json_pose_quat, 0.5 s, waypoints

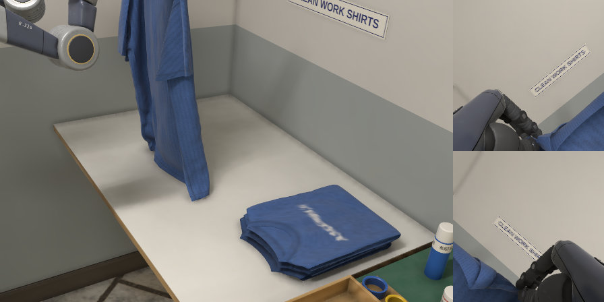R 676 -76 1450, 46 8 -89, 87 16 47, 0, tips 15 40 125, 24 50 126, 6 51 125, -10 43 56, -22 42 51. L 673 159 1450, 46 -6 -88, -87 12 -47, 0, tips 14 -39 125, 25 -48 125, 6 -50 126, -10 -43 56, -22 -42 51. Base. Camera 15 -1300 1692, 50 73 -47, 84 -54 7
{"right": {"position": [0.676, -0.076, 1.450], "rotation": [0.156, 0.623, 0.745, 0.181], "gripper": 0.000, "thumb": [0.015, 0.040, 0.125], "index": [0.024, 0.050, 0.126], "middle": [0.006, 0.051, 0.125], "ring": [-0.010, 0.043, 0.056], "little": [-0.022, 0.042, 0.051]}, "left": {"position": [0.673, 0.159, 1.450], "rotation": [0.159, -0.638, 0.731, -0.182], "gripper": 0.000, "thumb": [0.014, -0.039, 0.125], "index": [0.025, -0.048, 0.125], "middle": [0.006, -0.050, 0.126], "ring": [-0.010, -0.043, 0.056], "little": [-0.022, -0.042, 0.051]}, "base": [0.000, 0.000, 0.000]}

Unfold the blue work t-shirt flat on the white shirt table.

{"right": {"position": [0.676, -0.076, 1.470], "thumb": [0.020, 0.081, 0.102], "index": [0.018, 0.030, 0.115], "middle": [0.004, 0.032, 0.113], "ring": [-0.010, 0.044, 0.056], "little": [-0.021, 0.042, 0.052]}, "left": {"position": [0.673, 0.159, 1.469], "thumb": [0.021, -0.079, 0.102], "index": [0.017, -0.029, 0.115], "middle": [0.003, -0.030, 0.113], "ring": [-0.011, -0.043, 0.056], "little": [-0.021, -0.042, 0.051]}}
